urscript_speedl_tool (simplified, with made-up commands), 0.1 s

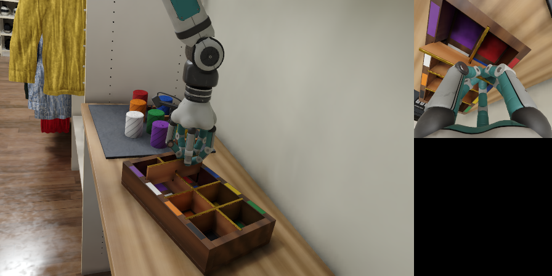R 21 411 757, 0 100 -5, 96 1 27, 8, tips 0 -12 144, 7 -3 142, 9 8 143, -8 10 144, -13 -2 144. Base. Camera 503, 7 42 91, 99 -16 0

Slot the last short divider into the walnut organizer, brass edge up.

speedl(in_tool([-0.007, 0.001, 0.015, 0.00, 0.00, 0.00]), a=5)
rq_move(255)
set_thumb([0.000, 0.000, 0.000])
set_index([0.000, 0.000, 0.000])
set_middle([0.000, 0.000, 0.000])
set_ring([0.000, 0.000, 0.000])
set_little([0.000, 0.000, 0.000])
set_base([0.000, 0.000, 0.00])
